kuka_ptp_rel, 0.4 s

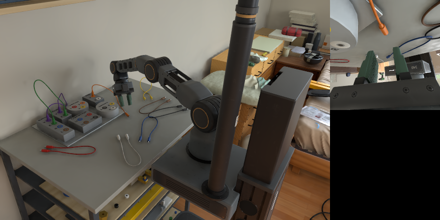R joints 15 72 41 8 100 12, 579 -115 73, -48 28 -83, -48 -88 -2, 31. Torso joints 518. Base. Camera -283 806 772, 48 -72 -50, -82 -58 4

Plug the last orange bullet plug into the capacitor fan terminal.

PTP_REL {A1 -1.51, A2 -1.83, A3 3.09, A4 -3.77, A5 -3.55, A6 -4.64}
